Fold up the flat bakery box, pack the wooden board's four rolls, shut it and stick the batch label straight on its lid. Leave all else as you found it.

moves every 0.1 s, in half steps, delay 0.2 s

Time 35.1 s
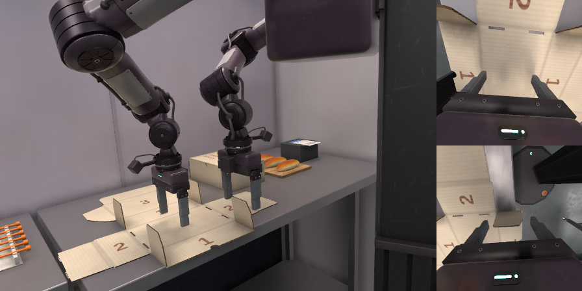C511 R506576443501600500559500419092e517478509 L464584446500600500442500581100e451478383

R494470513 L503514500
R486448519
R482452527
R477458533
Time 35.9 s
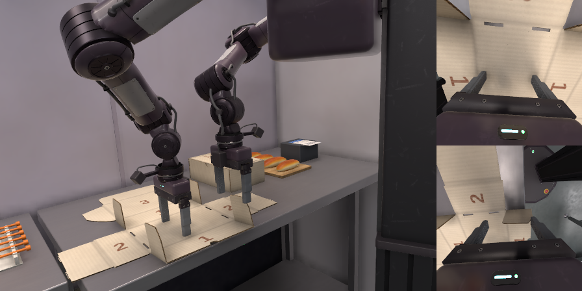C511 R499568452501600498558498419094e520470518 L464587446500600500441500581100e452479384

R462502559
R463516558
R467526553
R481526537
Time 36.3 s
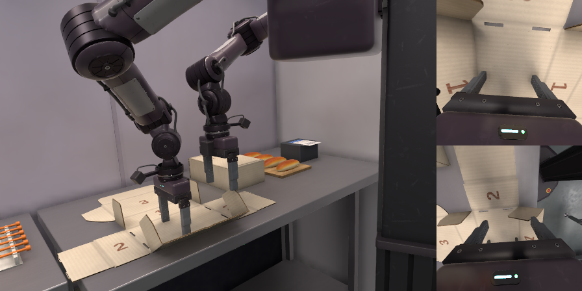C511 R493565461501600497558497419093e523465523 L464587446500600500441500581100e452479384

R496516517
R497484516
R485456529
R459464557
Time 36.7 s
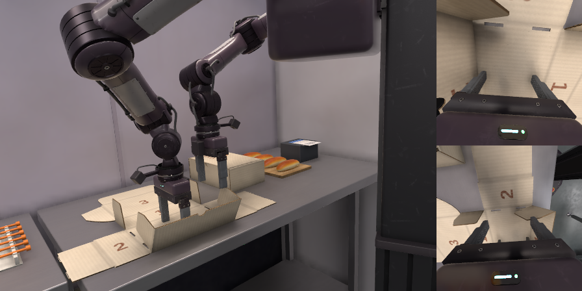C511 R489566467501600497558497419093e524464525 L464587446500600500441500581100e452479384

R442492582
R437516588
R446532575
R469556545
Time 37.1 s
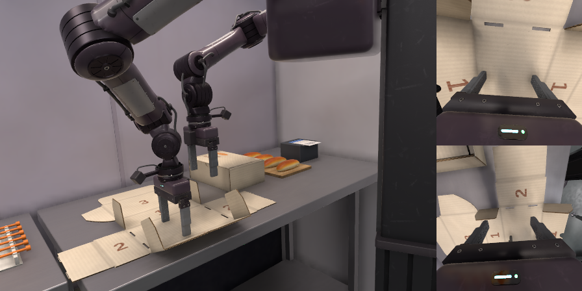C511 R477562483500600499558499419092e526460528 L464587446500600500441500581100e452479384

R490572515
R500572500
R501560498502500501500
R501534498
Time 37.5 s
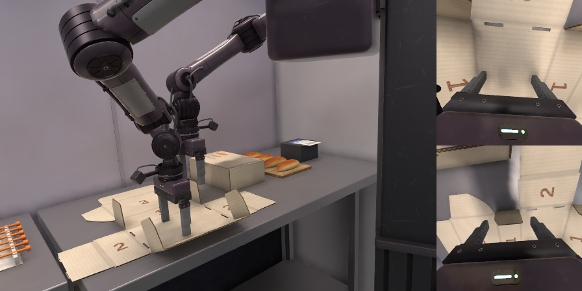C511 R473574489501600499558499419092e525467524 L464587446500600500441500581100e452479384

R503512500
hold
hold
R497498500500500500495
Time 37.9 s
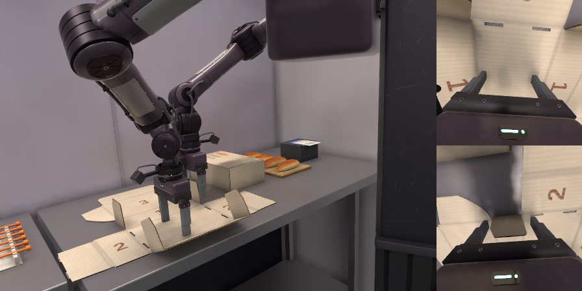C511 R473581489500600500558500419092e525469523 L464587446500600500441500581100e452479384

R495498503500498500500
R495498503
R499500502500500500495
hold
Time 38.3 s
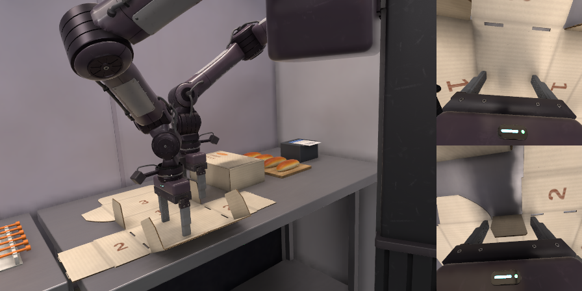C511 R472580490500600500559500419087e524469523 L464587446500600500441500581100e452479384

R503500500502500501495
R503494497513500509500
R505490494525500517495
R508488491528500522500e490494494
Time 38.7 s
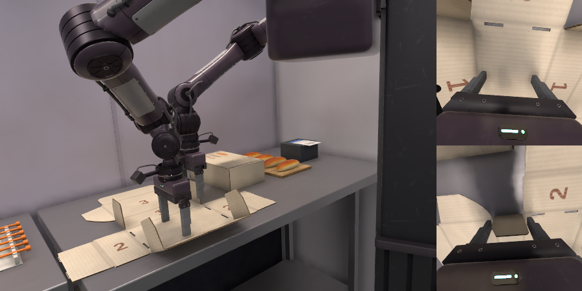C511 R472580490499600502559502419078e524469523 L464587446500600500441500581100e452479384

R511490488528500522495
R511490488528500522500
R510492485528500519495
R512494484528500519500
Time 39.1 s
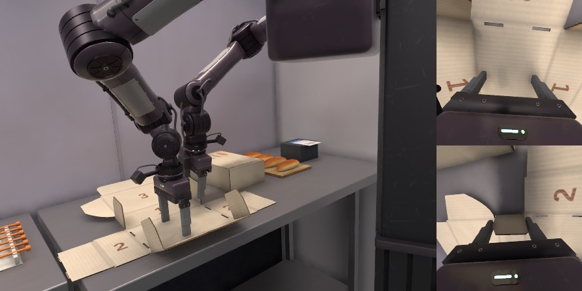C511 R473578489483596524556529423070e522469521 L464587446500600500441500581100e452479384

R512494484527498521500
R512496484527498521500
R512496484525498520500
R508498488516498512500
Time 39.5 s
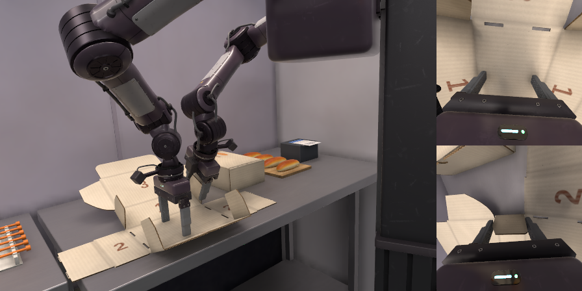C511 R475576486468584544549554432070e518475512 L464587446500600500441500581100e452479384

hold
hold
R504502495498500499512
hold
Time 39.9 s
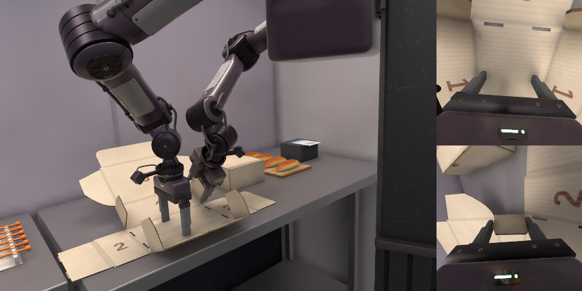C511 R476575485462576552545565438070e517478508 L464587446500600500441500581100e452479384

hold
hold
R503500497498500499500
R511498488487500491500e500480516
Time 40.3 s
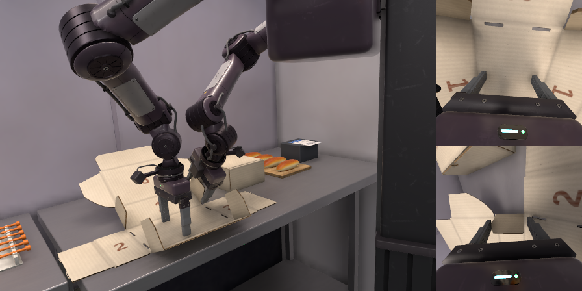C511 R476576485462577552545564438082e517479508 L464587446500600500441500581100e452479384

R517496480476500482500
R520490477470500477500
R520486477469500475500
R520486477467500477500
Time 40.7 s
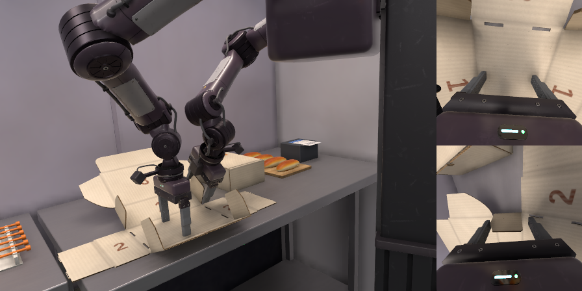C511 R477574483469584543550554432084e518473514 L464587446500600500441500581100e452479384

R520486475467498477500
R520488475467498474500
R521488476467500474500
R521490476469500475500e518492521
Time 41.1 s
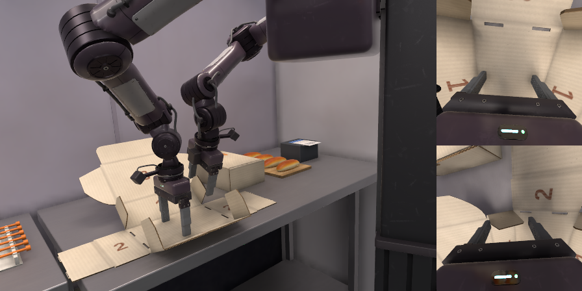C511 R480570479483596523557529423083e523469522 L464587446500600500441500581100e452479384

R521490476466500475500e515494516
R520492475466500475500e514500512
R522496474469500475500e512506508
R524500473472500478500e507508504
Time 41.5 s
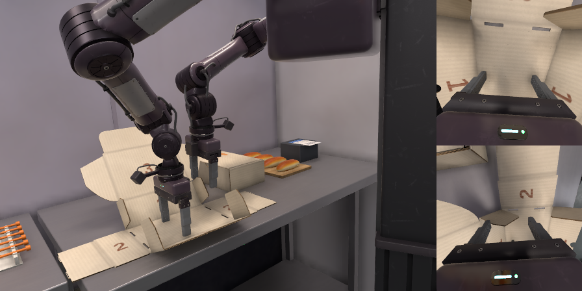C511 R483566474501600498559498419082e527467526 L464587446500600500441500581100e452479384

R524506473476500482500
R522510474481500486500
R523512477484500488500
R523516477489500491500
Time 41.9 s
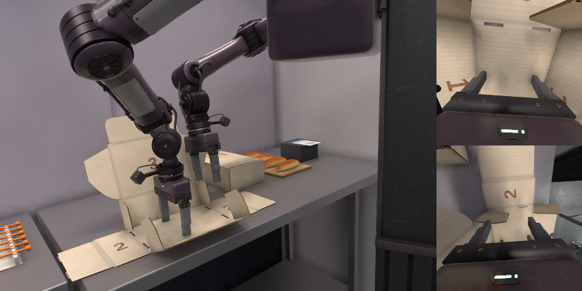C511 R487565469512598483558479421081e528468527 L464587446500600500441500581100e452479384

R520518480
R513516488495500496500
hold
hold
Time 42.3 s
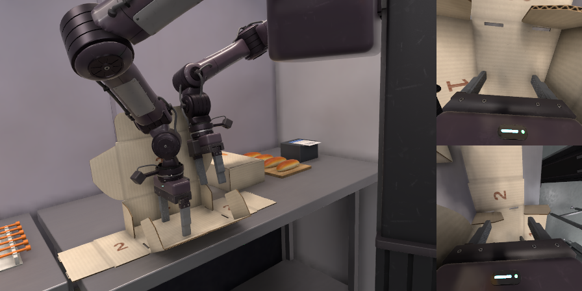C511 R490566465515597480557475422082e528470526 L464587446500600500441500581100e452479384

hold
L504468495500500500460
L505420494500500500460e479460482
L502392494502500501460
L504394483500500500460
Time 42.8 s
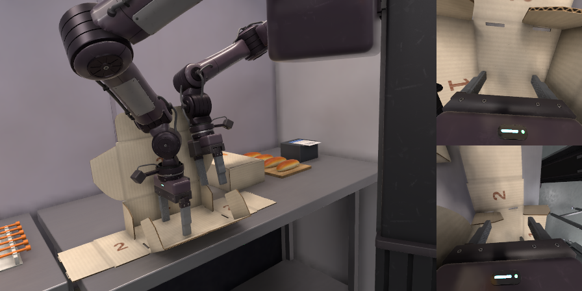C511 R489566466515597480557475422081e528470526 L464582446500600500441500581100e450475382

L504422450500500500460
L503452418500502500460
L501476398498500499460
L501492389498500499460
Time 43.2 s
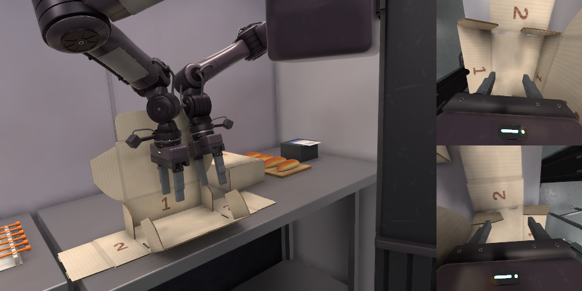C511 R490566466515597479557475422081e528470526 L465563439500600500441499581055e446467369

L502498388500500500467e520474395
L503502394
L501516408
L502536425
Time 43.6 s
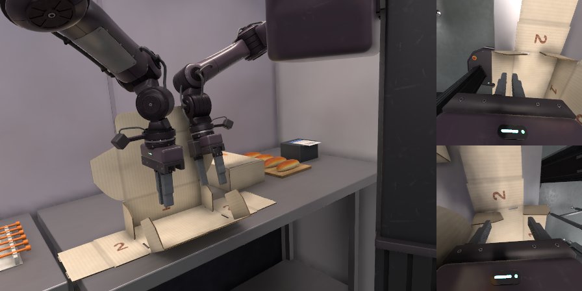C511 R489566465515597480557475422081e528470526 L464561415500600500441499581000e450462345

L503558457
L499566489
L491528513
L484484528
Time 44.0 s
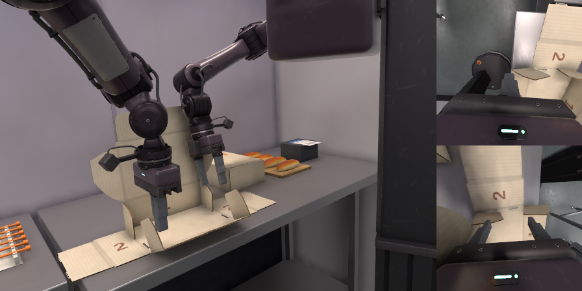C511 R489566465515597480557475422082e528470526 L464571401500600500441500581000e455464338

L477468536
L476472537
L473480540
L470488543
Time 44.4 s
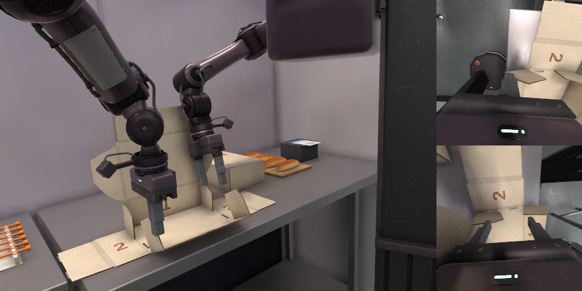C511 R489566465515597480557475422081e528470526 L460569407500600500441500581000e452464343

L469498545
L469506545500500500500e483502547
L472514542
R508512497497500497500 L474520539
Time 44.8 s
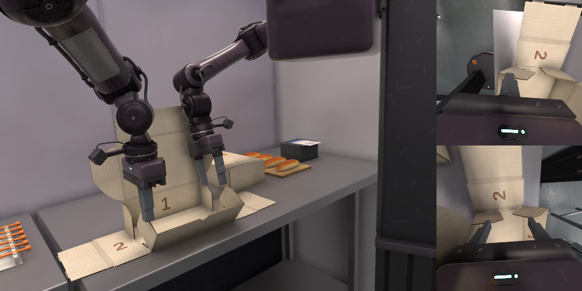C511 R489566465515597480557475422082e528470526 L454566416500600500441500581000e449464351

R507516495503500503500 L485520524
R508520494512502508500 L495516509
R508522494516502512500 L503512500
R510522495518500513500
